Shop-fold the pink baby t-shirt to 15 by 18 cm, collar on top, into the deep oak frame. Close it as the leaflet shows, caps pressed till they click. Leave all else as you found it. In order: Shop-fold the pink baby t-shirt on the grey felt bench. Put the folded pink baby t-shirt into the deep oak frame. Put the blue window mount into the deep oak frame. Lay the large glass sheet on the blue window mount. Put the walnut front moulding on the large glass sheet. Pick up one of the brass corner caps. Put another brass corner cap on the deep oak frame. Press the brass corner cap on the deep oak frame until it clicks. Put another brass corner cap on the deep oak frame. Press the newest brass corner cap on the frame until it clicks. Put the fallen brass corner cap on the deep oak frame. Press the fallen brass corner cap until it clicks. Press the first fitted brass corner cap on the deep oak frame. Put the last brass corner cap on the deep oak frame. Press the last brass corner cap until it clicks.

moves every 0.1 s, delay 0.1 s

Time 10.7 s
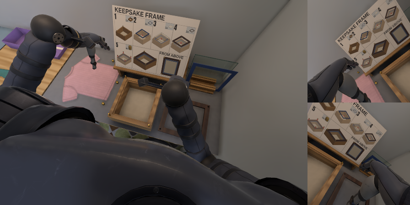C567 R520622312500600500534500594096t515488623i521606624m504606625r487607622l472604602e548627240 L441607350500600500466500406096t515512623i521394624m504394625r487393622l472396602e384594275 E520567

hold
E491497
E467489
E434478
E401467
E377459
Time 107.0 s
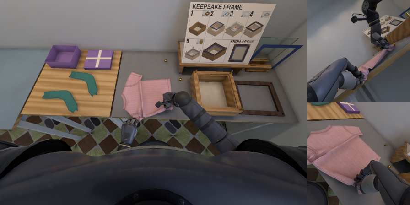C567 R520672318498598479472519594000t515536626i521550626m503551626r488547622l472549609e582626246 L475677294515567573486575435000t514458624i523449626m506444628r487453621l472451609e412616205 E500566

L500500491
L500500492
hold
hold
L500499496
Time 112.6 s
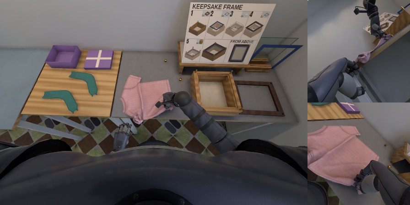C566 R520672318498598480472519594000t515536626i521550626m503551626r488547622l472549609e582626246 L463691287515567573486574435041t514481624i521426625m504425626r487425621l472423609e409616208 E500566

hold
L502498500502500499500t500504500i500495500m500496499r500495500l500495500
L504495499505500499500t500508500i500492500m500492499r500492500l501495500
L507492499509500498500m500493500l501495500
L508490499512500498500r500496500l500496500
L510488499513500497500
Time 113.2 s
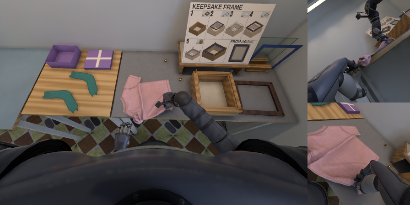C566 R520672318498598480472519594000t515536626i521550626m503551626r488547622l472549609e582626246 L465688287516559579488581442055t514488624i521418625m504418625r487418621l473417609e411617209 E500566

L511487499514500497500
L512487499515500497500
L511488500514500497500e513510514
L508490505511500498500e509508516
L506493511508500498500e508507513
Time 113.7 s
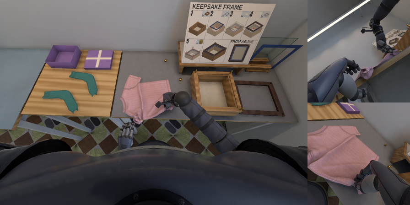C566 R520672318498598480472519594000t515536626i521550626m503551626r488547622l472549609e582626246 L470681287519536591493593465056t515489624i521418625m504418625r487417621l473415609e417622214 E500566

L504497517
L502499521501500500500
L501500519
L501500515
L501500510
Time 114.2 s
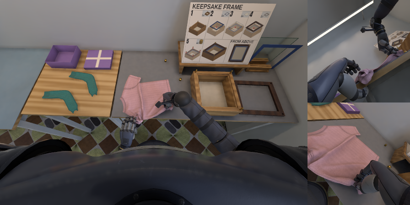C566 R520672318498598480472519594000t515536626i521550626m503551626r488547622l472549609e582626246 L472679296519531593494595470056t515489624i521418625m504418625r487417621l473415609e420625220 E500566

L501500506
L500500503
hold
hold
hold
L502500500t500493500i500505500m500505500r500505500l500505500
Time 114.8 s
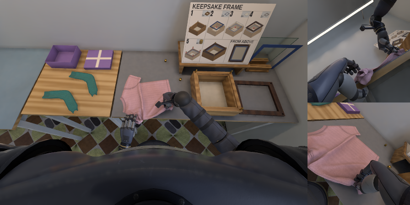C566 R520672318498598480472519594000t515536626i521550626m503551626r488547622l472549609e582626246 L472679299519531593494595469056t515489624i521418625m504418625r487417621l473415609e420625222 E500566

L503501500
L504501501i500505500m500505500r500505500l500505500
L503501501t500496500i500505500m500505500r500505500l500505500
Li500505500m500505500r500505500l500505500
L501500500t500497500i500505500m500505500r500505500l500505500
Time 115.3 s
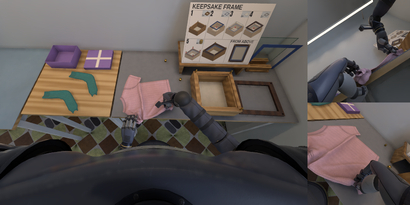C566 R520672318498598480472519594000t515536626i521550626m503551626r488547622l472549609e582626246 L474679299519531593494595469042t515482624i521425625m504425625r487424622l472423609e421626222 E500566

Lt500497500i500504500m500505500r500505500l500505500
Lt500497500i500504500m500505500r500505500l500505500
Lt500497500i500504500m500505500r500505500l500505500
Lt500497500i500504500m500505500r500505500l500505500
Lt500496500i500504500m500505500r500505500l500505500
